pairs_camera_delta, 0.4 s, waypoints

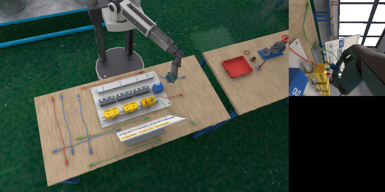R 178 -118 1510, -74 61 27, 35 70 -62, 0, tips 19 36 105, 20 58 104, 7 33 70, -8 29 64, -17 30 57. Base. Camera 2276, 9 -43 -90

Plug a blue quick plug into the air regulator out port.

position x=-48 y=+18 z=+22 rotation rx=+8.2 ry=-19.4 rz=+2.3 thumb thumb_x=+0 thumb_y=+5 thumb_z=-4 index index_x=+0 index_y=-4 index_z=-2 middle middle_x=+0 middle_y=+0 middle_z=+1 ring ring_x=-1 ring_y=+0 ring_z=+0 little little_x=+1 little_y=+1 little_z=+1 | base forward=+0 left=+0 turn_left=+0.0
